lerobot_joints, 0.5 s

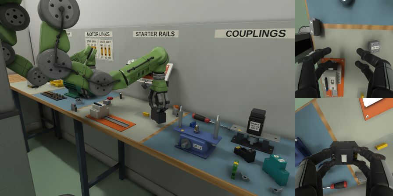R joints 19 -11 60 64 119 148 34, 472 -336 108, 1 -1 -100, 40 92 -1, 37, tips 19 -26 145, 18 27 145, -18 27 145, -18 -26 145. L joints -11 -26 61 79 114 155 -56, 422 134 100, 0 0 -100, 100 0 0, 61, tips 19 38 147, 18 -39 147, -18 -39 147, -18 38 147. Torso joints 735. Base. Camera -261 -833 439, 75 58 -30, 62 -79 1
{"right_j1.pos": 19.2, "right_j2.pos": -11.4, "right_j3.pos": 60.2, "right_j4.pos": 64.4, "right_j5.pos": 119.5, "right_j6.pos": 147.8, "right_j7.pos": 34.3, "right_grip.pos": 29, "right_thumb_x.pos": 18.5, "right_thumb_y.pos": -25.8, "right_thumb_z.pos": 145.2, "right_index_x.pos": 18.4, "right_index_y.pos": 26.7, "right_index_z.pos": 145.2, "right_middle_x.pos": -18.4, "right_middle_y.pos": 26.8, "right_middle_z.pos": 145.3, "right_ring_x.pos": -18.4, "right_ring_y.pos": -25.9, "right_ring_z.pos": 145.4, "left_j1.pos": -10.6, "left_j2.pos": -25.5, "left_j3.pos": 61.4, "left_j4.pos": 79.4, "left_j5.pos": 114.0, "left_j6.pos": 154.9, "left_j7.pos": -55.6, "left_grip.pos": 48, "left_thumb_x.pos": 18.5, "left_thumb_y.pos": 38.0, "left_thumb_z.pos": 146.6, "left_index_x.pos": 18.4, "left_index_y.pos": -38.5, "left_index_z.pos": 146.7, "left_middle_x.pos": -18.4, "left_middle_y.pos": -38.6, "left_middle_z.pos": 146.7, "left_ring_x.pos": -18.4, "left_ring_y.pos": 38.3, "left_ring_z.pos": 146.7, "t1.pos": 735.1, "forward.pos": 0.0, "left.pos": 0.0, "turn_left.pos": 0.0}

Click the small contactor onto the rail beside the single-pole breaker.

{"right_j1.pos": 7.6, "right_j2.pos": -23.8, "right_j3.pos": 72.5, "right_j4.pos": 64.5, "right_j5.pos": 118.9, "right_j6.pos": 149.3, "right_j7.pos": 7.7, "right_grip.pos": 17, "right_thumb_x.pos": 18.5, "right_thumb_y.pos": 13.9, "right_thumb_z.pos": 122.9, "right_index_x.pos": 18.4, "right_index_y.pos": -27.8, "right_index_z.pos": 109.6, "right_middle_x.pos": -18.4, "right_middle_y.pos": -27.8, "right_middle_z.pos": 108.7, "right_ring_x.pos": -18.4, "right_ring_y.pos": 28.0, "right_ring_z.pos": 108.7, "left_j1.pos": -10.6, "left_j2.pos": -25.5, "left_j3.pos": 61.4, "left_j4.pos": 79.5, "left_j5.pos": 114.0, "left_j6.pos": 154.8, "left_j7.pos": -55.5, "left_grip.pos": 49, "left_thumb_x.pos": 18.5, "left_thumb_y.pos": 38.2, "left_thumb_z.pos": 146.6, "left_index_x.pos": 18.4, "left_index_y.pos": -39.3, "left_index_z.pos": 146.8, "left_middle_x.pos": -18.4, "left_middle_y.pos": -38.6, "left_middle_z.pos": 146.8, "left_ring_x.pos": -18.4, "left_ring_y.pos": 38.2, "left_ring_z.pos": 146.8, "t1.pos": 735.2, "forward.pos": 0.0, "left.pos": 0.0, "turn_left.pos": 0.0}
